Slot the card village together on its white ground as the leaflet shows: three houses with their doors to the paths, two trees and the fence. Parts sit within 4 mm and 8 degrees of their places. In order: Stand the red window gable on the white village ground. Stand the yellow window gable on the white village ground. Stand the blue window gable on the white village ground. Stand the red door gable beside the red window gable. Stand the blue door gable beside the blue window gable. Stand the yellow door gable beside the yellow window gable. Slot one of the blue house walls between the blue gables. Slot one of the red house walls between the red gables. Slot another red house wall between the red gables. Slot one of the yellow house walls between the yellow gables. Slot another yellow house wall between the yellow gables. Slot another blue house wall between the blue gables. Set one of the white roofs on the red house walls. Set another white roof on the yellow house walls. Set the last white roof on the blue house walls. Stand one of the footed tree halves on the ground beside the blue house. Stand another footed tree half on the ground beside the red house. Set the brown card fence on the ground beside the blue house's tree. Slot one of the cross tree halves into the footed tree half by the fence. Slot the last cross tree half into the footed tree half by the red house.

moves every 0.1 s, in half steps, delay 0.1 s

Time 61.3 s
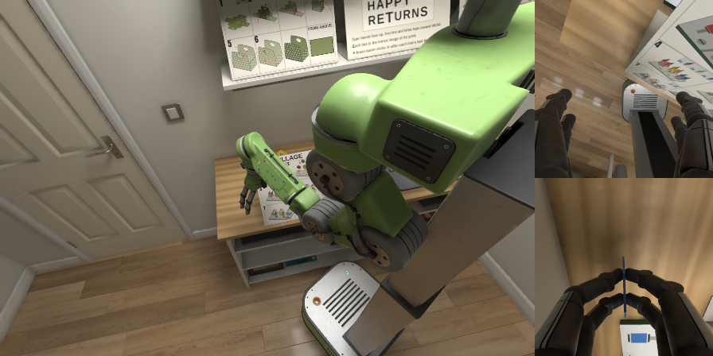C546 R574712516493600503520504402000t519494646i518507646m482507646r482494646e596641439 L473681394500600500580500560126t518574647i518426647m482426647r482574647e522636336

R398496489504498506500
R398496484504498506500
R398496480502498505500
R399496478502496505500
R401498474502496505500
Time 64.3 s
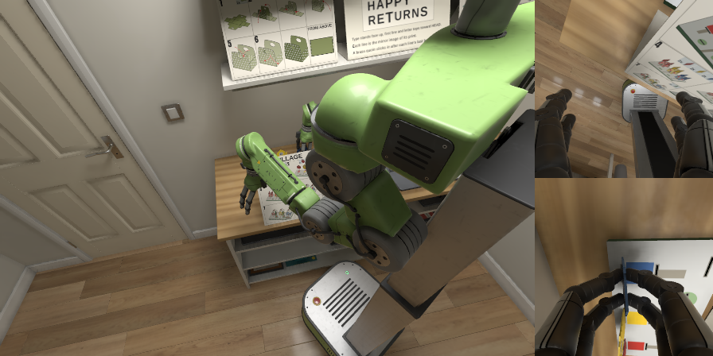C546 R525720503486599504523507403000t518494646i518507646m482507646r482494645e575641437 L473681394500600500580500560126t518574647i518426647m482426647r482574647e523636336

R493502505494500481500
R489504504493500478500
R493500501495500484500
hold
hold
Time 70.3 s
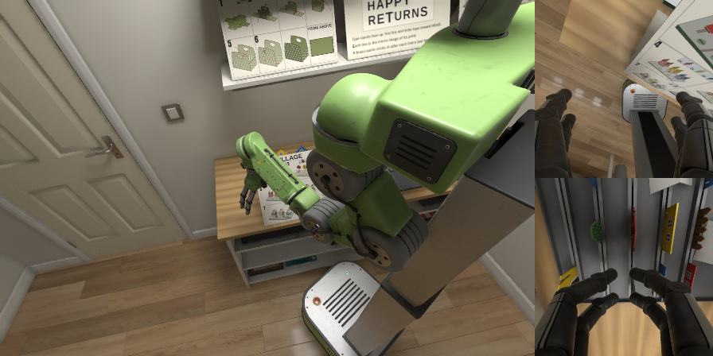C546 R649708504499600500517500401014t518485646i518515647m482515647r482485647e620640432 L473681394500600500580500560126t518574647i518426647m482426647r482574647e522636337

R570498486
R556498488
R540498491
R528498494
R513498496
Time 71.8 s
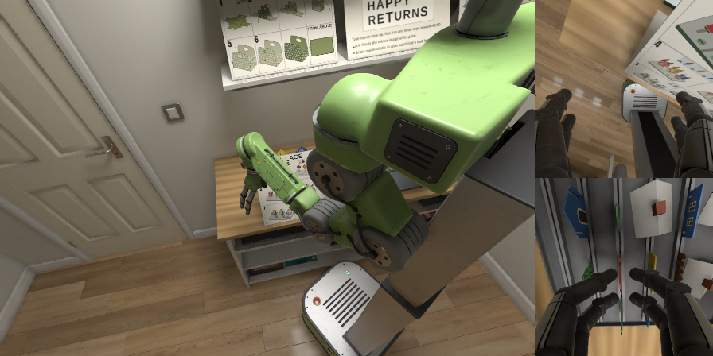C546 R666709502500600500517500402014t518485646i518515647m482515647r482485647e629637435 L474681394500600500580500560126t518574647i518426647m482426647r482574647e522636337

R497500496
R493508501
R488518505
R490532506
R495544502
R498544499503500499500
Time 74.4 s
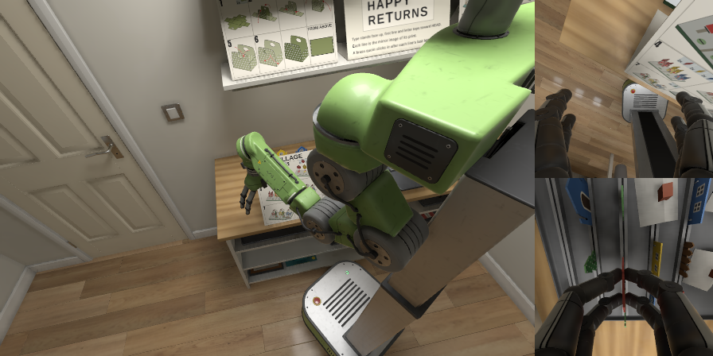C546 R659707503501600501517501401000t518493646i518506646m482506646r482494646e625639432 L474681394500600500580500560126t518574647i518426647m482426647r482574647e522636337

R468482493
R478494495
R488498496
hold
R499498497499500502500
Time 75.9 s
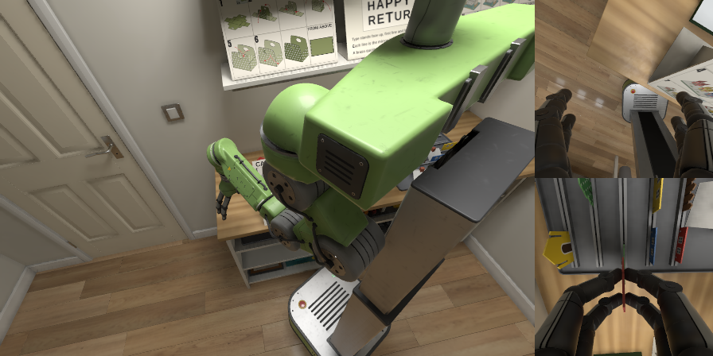C546 R626702497500600500517500402000t518493646i518506646m482506646r482494646e600639426 L448682389500600500580500561126t518574647i518426647m482426647r482574647e502636333

B508515500
hold
hold
hold
hold
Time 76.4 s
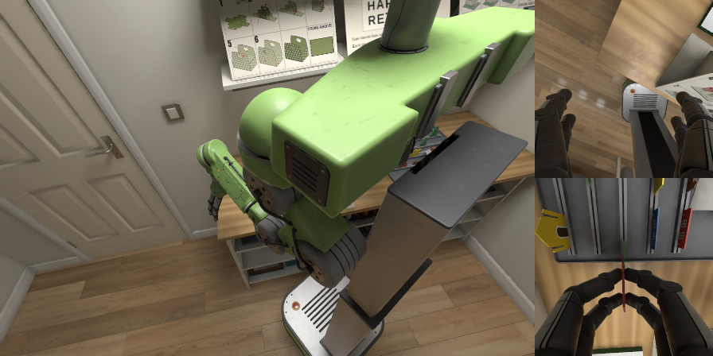C546 R623703497499600500517500402000t518493646i518506646m482506646r482494646e592639425 L445681388499600500580501560126t518574647i518426647m482426647r482574647e493636331

hold
hold
hold
hold
hold
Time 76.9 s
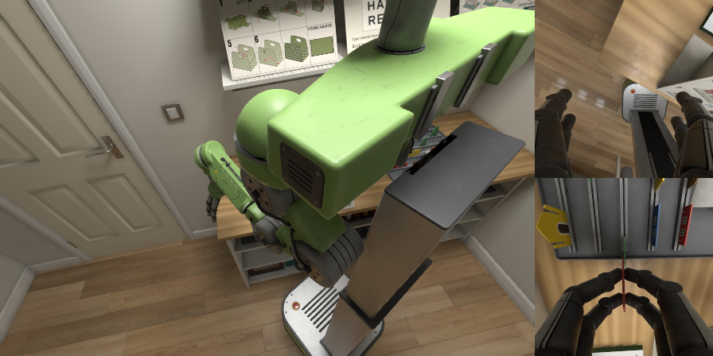C546 R620702496500600500518500402000t518493646i518506646m482506646r482494646e591639425 L443681388500600500580500561126t518574647i518426647m482426647r482574647e493636331

R503500499
R485498503
R463494510
R443492516
R430492518
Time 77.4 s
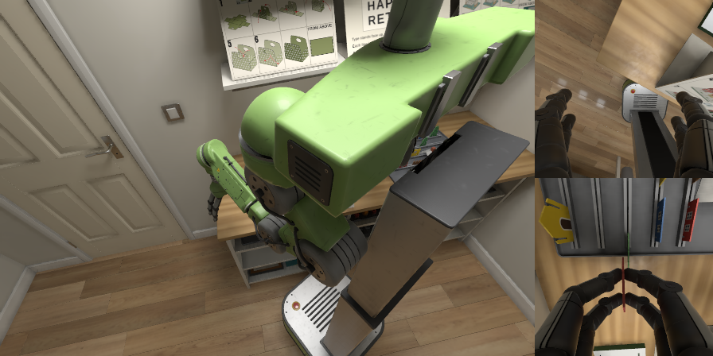C546 R616702498500600500517500402000t518493646i518506646m482506646r482494646e590639426 L444681388500600500580500561126t518574647i518426647m482426647r482574647e493636331

R417492523501498503500
R406490526502498505500
R398488524
R393488520503498504500
R393488515503498504500
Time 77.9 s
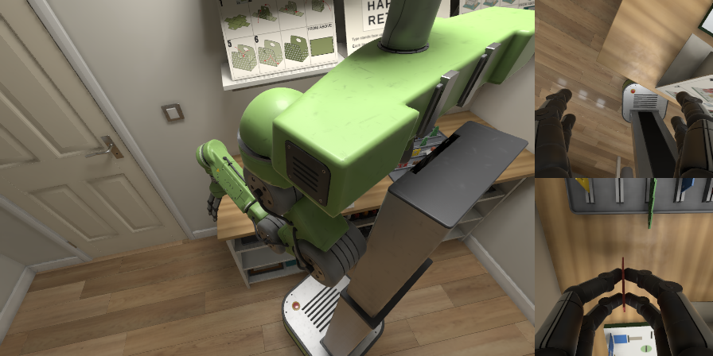C546 R591700505498600501518501402000t518493646i518506646m482506646r482494646e582639428 L444681388500600500580500561126t518574647i518426647m482426647r482574647e493636331

R393488513502498505500
R391488507502498505500
R391490503502498505500
R393488499
R393488495502500505500
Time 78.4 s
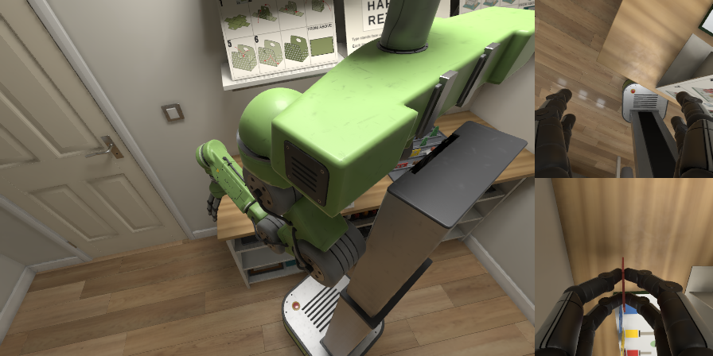C546 R562698508495600502520503402000t518493646i518506646m482506646r482494646e573639430 L444681388500600500580500561126t518574647i518426647m482426647r482574647e493636331

R392490488502498505500
R392490483502498505500
R394486480502498505500
R394486475502498505500
R395490469
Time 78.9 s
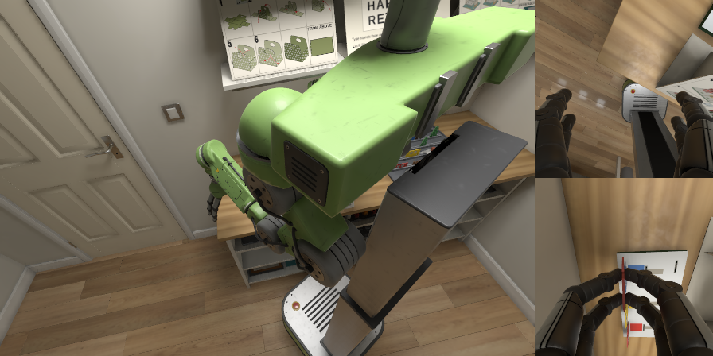C546 R532695505491600503521505402000t518493646i518506646m482506646r482494646e562639430 L444681388500600500580500561126t518574647i518426647m482426647r482574647e493636331

R397490465502498505500
R397488463
R400488458502498505500
R403490453
R406490450500498504500
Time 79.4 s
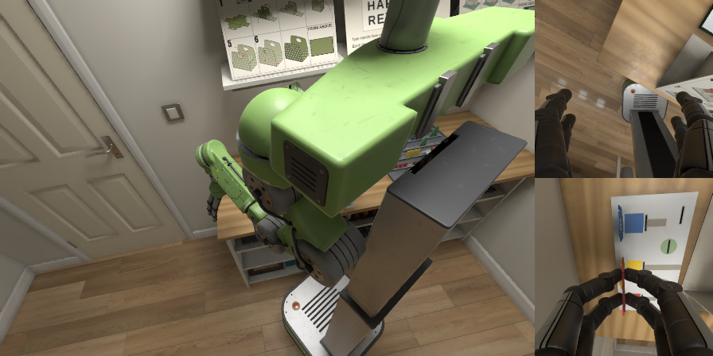C546 R504693495488599504523507403000t518493646i518506646m482506646r482494646e552639427 L444681388500600500580500561126t518574647i518426647m482426647r482574647e493636331

R406488447502498505500
R407490444
R410496439500500504500
R415508439500498504500
R426532442
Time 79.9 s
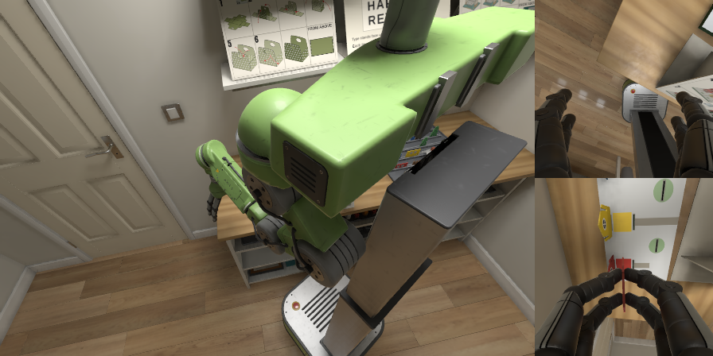C546 R478691480485599505523508403000t518493646i518506646m482506646r482494646e542639423 L443681388500600500580500561126t518574647i518426647m482426647r482574647e493636331

R441554452
R467572472
R491578491
R503570499
R506558501
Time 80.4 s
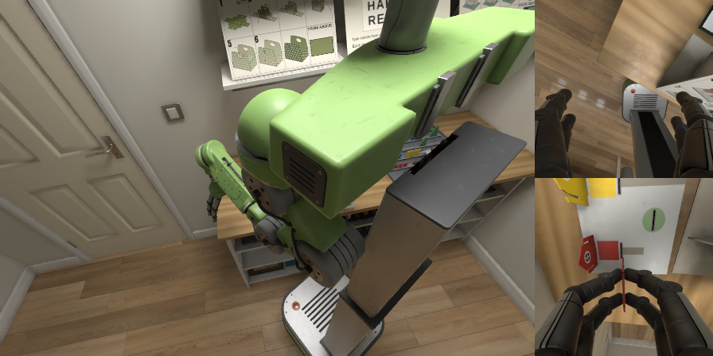C546 R467708472485599505524508403000t518493646i518506646m482506646r482494646e536642420 L443681388500600500580500561126t518574647i518426647m482426647r482574647e493636331

R506540501
R504524500
R503512499
Rt500511495
hold
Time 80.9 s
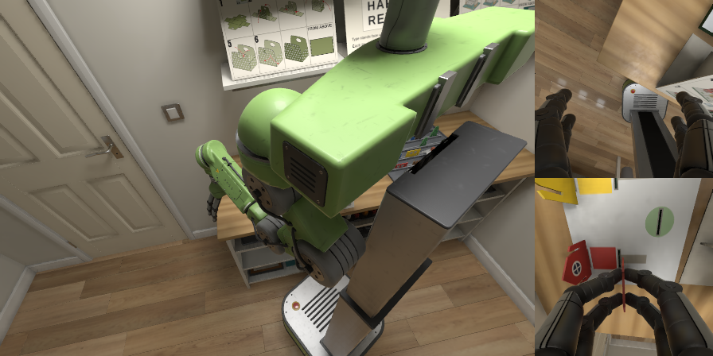C546 R467716472485599505524508403000t518493646i518506646m482506646r482494646e535643420 L443681388500600500580500561126t518574647i518426647m482426647r482574647e493636331

hold
R502508510500502500500
R502516519
R504514513
R506510505
R509506500
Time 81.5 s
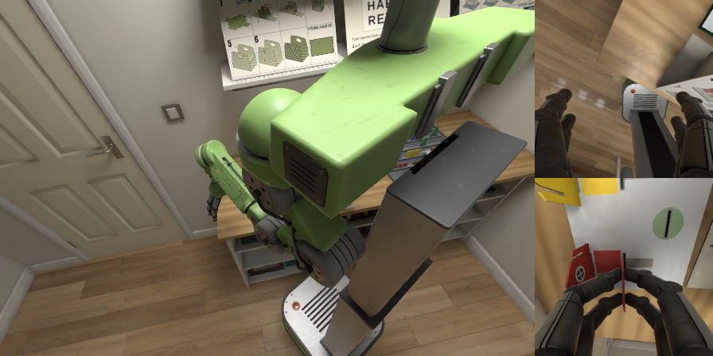C546 R467719475485599505523508403000t518493646i518506646m482506646r482494646e534642422 L443681388500600500580500561126t518574647i518426647m482426647r482574647e493636331

R513502497
R515502497
R516502499
R516504499
R514504498498500499500
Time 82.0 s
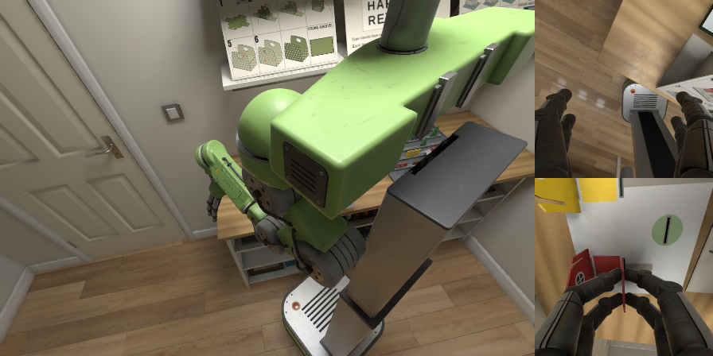C546 R470719475484599505523509403000t518493646i518506646m482506646r482494646e536644421 L443681388500600500580500561126t518574647i518426647m482426647r482574647e493636331

R513502497
R513504497
R506504501498500495500
R499502506495502488500
R492502507492502480500
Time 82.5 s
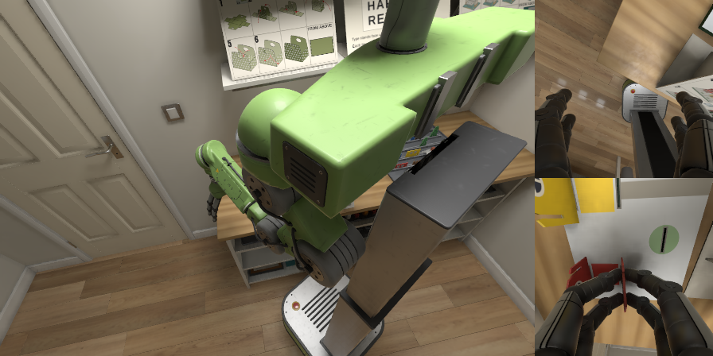C546 R472720475486599504523507403000t518493646i518506646m482506646r482494646e537644422 L443681388500600500580500561126t518574647i518426647m482426647r482574647e493636331

R491502504493500478500
R495500502497500485500
hold
R504496497
hold
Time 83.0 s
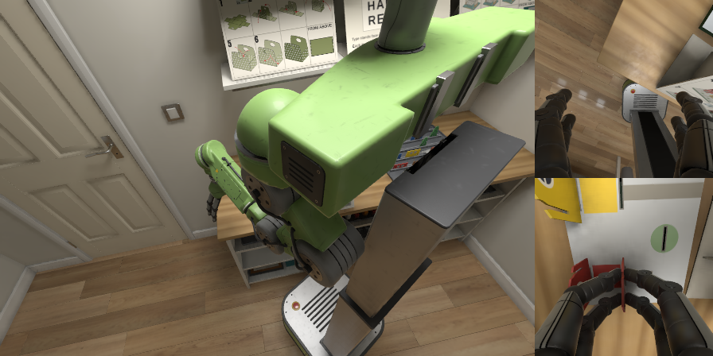C546 R470722477500600499523499403000t518493646i518506646m482506646r482494646e526634429 L443681388500600500580500560126t518574647i518426647m482426647r482574647e493636331

hold
R501502498
R501504498501500498500
R501506498
R501506498
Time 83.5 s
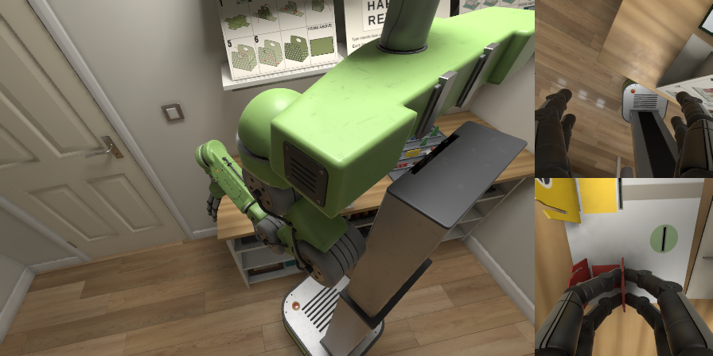C546 R470722476500600499523499403000t518493646i518506646m482506646r482494646e526634429 L443681388500600500580500561126t518574647i518426647m482426647r482574647e493636331

hold
hold
Rt500509496i500487494m500485493r500515493
R503498499t500503499i500496498m500495498r500505498
Rt500499500i500501500m500501500r500499500
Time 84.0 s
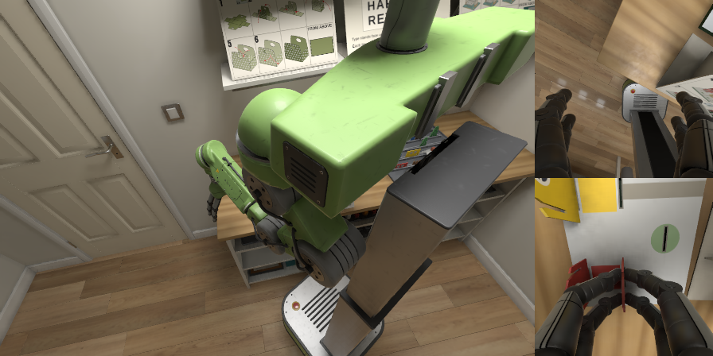C546 R470723476500600500523500403000t518493646i518506646m482506646r482494646e525633429 L443681388500600500580500561126t518574647i518426647m482426647r482574647e493636331

Rt500499500i500501500m500501500r500499500
Rt500498500i500501500m500501500r500498500
Rt500498500i500502500m500502500r500498500
Rt500494500i500506500m500506500r500494500
Rt500495500i500506500
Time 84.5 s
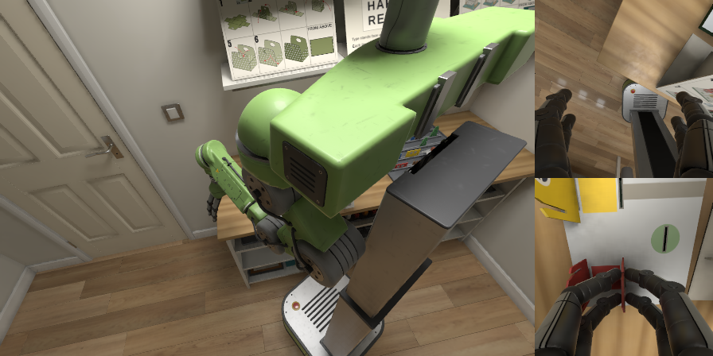C546 R470723477500600500523499403004t518490647i518509646m482509647r482490647e525633429 L443681388500600500580500561126t518574647i518426647m482426647r482574647e493636331

hold
Rm500502500
R501494498
R504484497
R504470497e504496497
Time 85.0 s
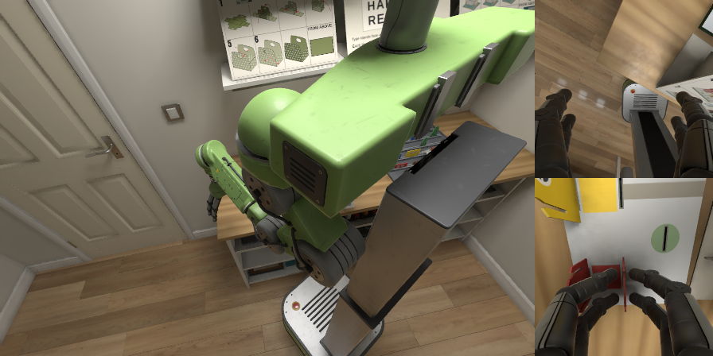C546 R470722477500600499523499403013t518485647i518514646m482515647r482486647e525633429 L443681388500600500580500561126t518574647i518426647m482426647r482574647e493636331

R504456497
R507446499
R523450503
R538460506
R547478508498500499500
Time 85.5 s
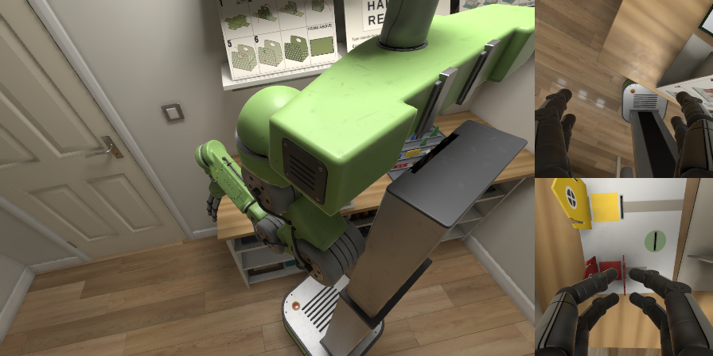C546 R473710477500600500523500403013t518485647i518514646m482515647r482485647e530634427 L443681388500600500580500561126t518574647i518426647m482426647r482574647e493635331

R546492510
R538498508
R527500505
R513498500
R505500498
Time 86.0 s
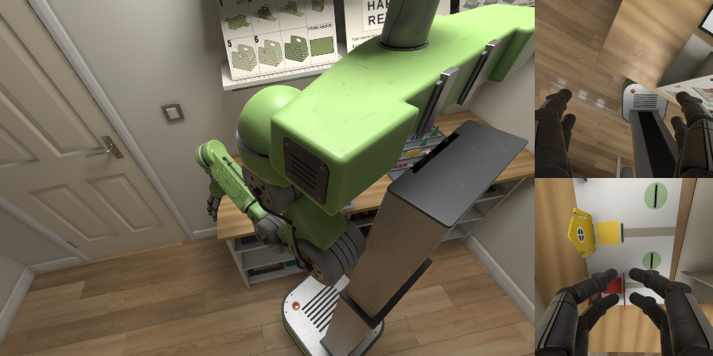C546 R482708479500600499523499403013t518485647i518514646m482515647r482485647e537638425 L444681388500600500580500561126t518574647i518426647m482426647r482574647e493635331

hold
hold
hold
B497494500
B491483500
B486472501
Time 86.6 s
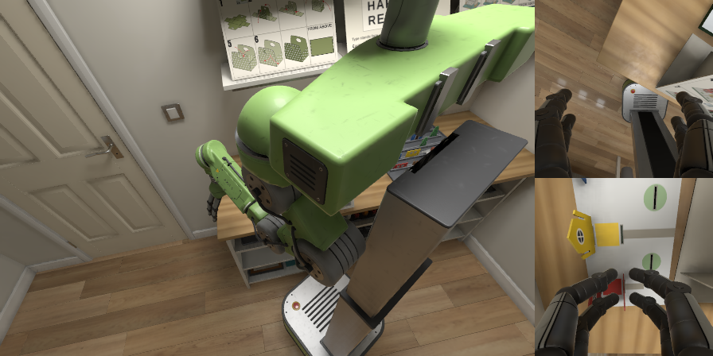C546 R483709479501600499523499403013t518485647i518514646m482515647r482485647e538638425 L444681388500600500580500560126t518574647i518426647m482426647r482574647e494635331

B481463501
B477455500
R509496500 B474449500
B473446500
B472445500
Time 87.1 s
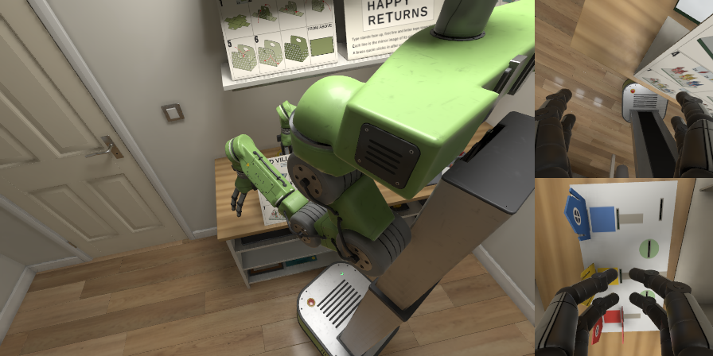C546 R508708484500600499523499403013t518485647i518514646m482515647r482485647e562638429 L469681392500600500580500561126t518574647i518426647m482426647r482574647e518635335

B473447501
B475451501
B478457500
B482464500
B487474500
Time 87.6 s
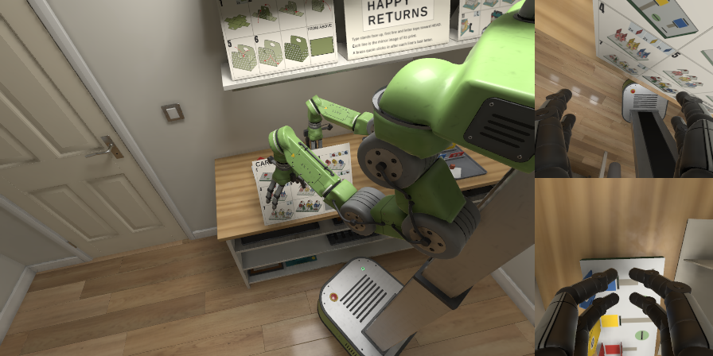C546 R539708489500600499523499403013t518485647i518514646m482515647r482485647e593638435 L501681398500600500579500561126t518574647i518426647m482426647r482574647e550635341

B492485500
hold
hold
hold
hold
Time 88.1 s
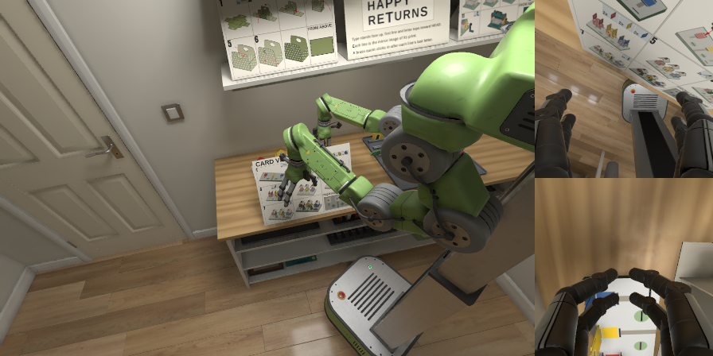C546 R547708491500600499523499403013t518485647i518514646m482515647r482485647e601638437 L508681400500600500579500561126t518574647i518426647m482426647r482574647e558636343

hold
hold
hold
hold
hold
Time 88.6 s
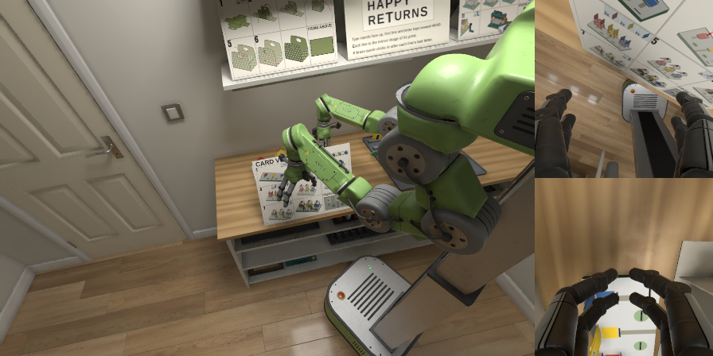C546 R547708491500600499523499403013t518485647i518514646m482515647r482485647e602638437 L509681400500600500579500561126t518574647i518426647m482426647r482574647e558635343

hold
R515498501
R536498505
R555498510
R570498513
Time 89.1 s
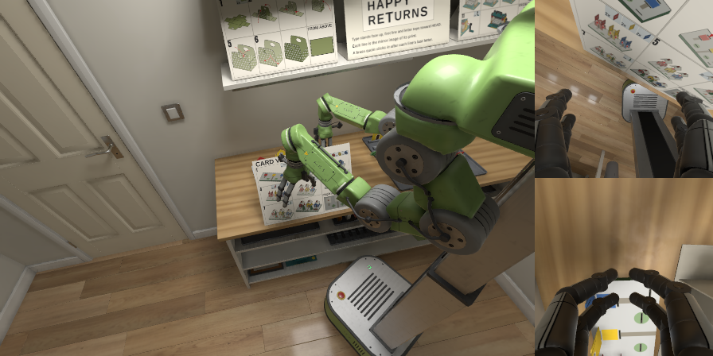C546 R550708491500600499523499403013t518485647i518514646m482515647r482485647e604639436 L508681400500600500579500561126t518574647i518426647m482426647r482574647e558635343

R584498516500502500500
R594498519
R600498520
R602498521
R604500520501502498500
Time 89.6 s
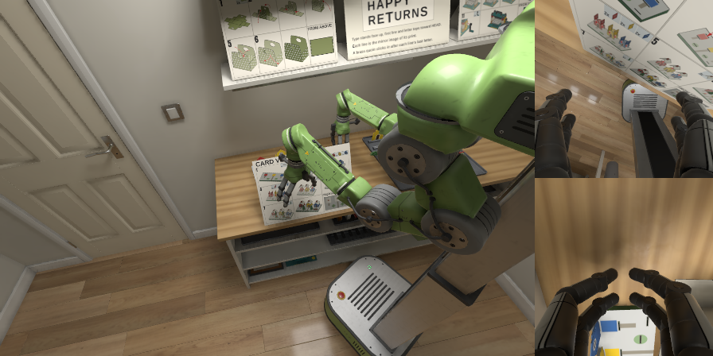C546 R573708496499600499522500403013t518485647i518514646m482515647r482485647e617644433 L508681400500600500579500561126t518574647i518426647m482426647r482574647e558635343

R604500520
R604498522
R604496522
R603498519499502497500
R602498521
